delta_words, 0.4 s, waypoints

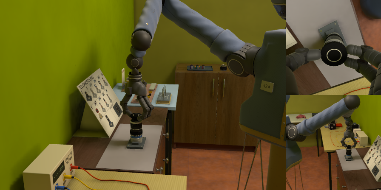R -39 535 1420, 0 100 0, 80 0 -60, 46, tips 0 -35 160, 15 34 161, -15 34 162. Base. Camera 670, 0 29 96, 100 1 0

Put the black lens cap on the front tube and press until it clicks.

R down 1 tipaway 0 close 15t500503499i500497500m500498499 B500500500
